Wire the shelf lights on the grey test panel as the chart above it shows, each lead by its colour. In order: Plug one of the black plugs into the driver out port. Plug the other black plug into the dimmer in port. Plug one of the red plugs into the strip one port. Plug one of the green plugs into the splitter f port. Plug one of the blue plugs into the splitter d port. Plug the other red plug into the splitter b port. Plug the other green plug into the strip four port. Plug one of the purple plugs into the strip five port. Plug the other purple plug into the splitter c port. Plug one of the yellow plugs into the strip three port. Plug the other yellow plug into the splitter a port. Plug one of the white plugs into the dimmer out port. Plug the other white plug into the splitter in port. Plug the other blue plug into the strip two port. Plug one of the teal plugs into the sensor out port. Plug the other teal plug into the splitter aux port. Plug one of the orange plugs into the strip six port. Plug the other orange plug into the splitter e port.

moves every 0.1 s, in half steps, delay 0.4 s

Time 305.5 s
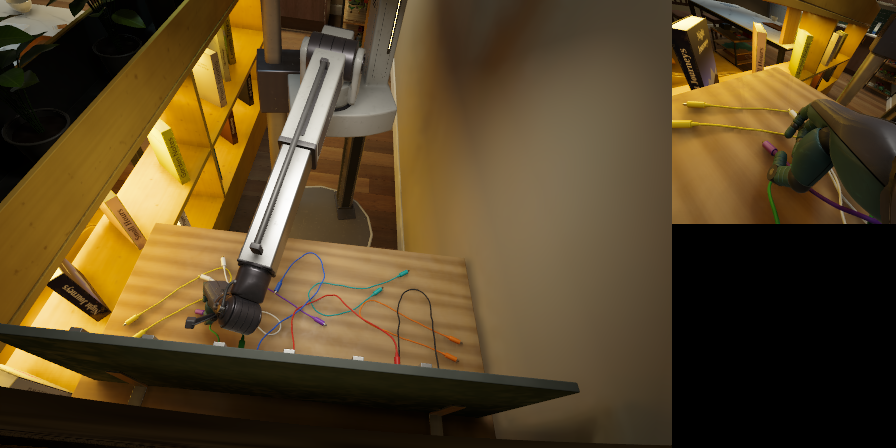C554 R435715331461591489472500596010t517527604i517568606m506537587r492531578l482532570e472665336

R498534499
R500532500
R500526500
R500518500
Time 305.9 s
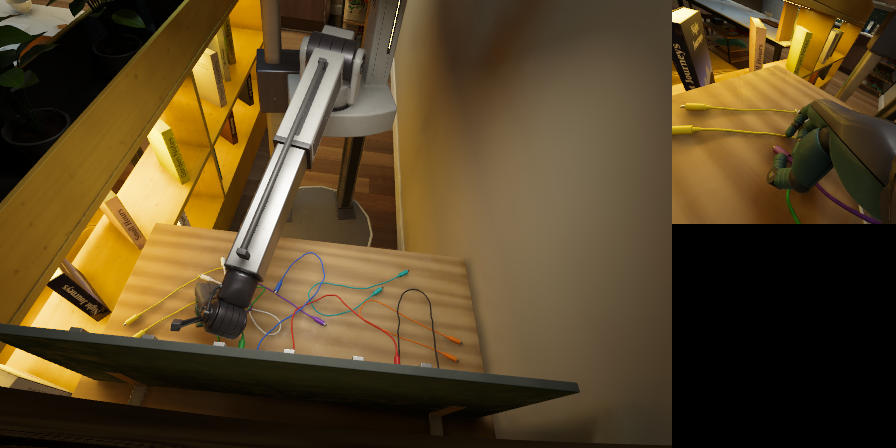C554 R430719331462592491476500597012t517526604i517570606m506537587r492531578l482532570e465668334

R501512498
hold
R501510498t500500501
Rm500499500
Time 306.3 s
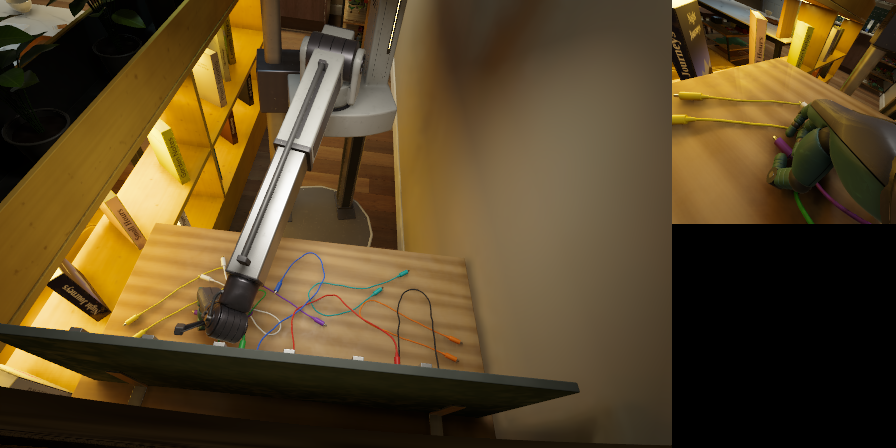C554 R429724332462592491476500597012t517526604i517569605m506537587r492531578l482532570e465673333

Ri499501502
hold
hold
Ri499502502
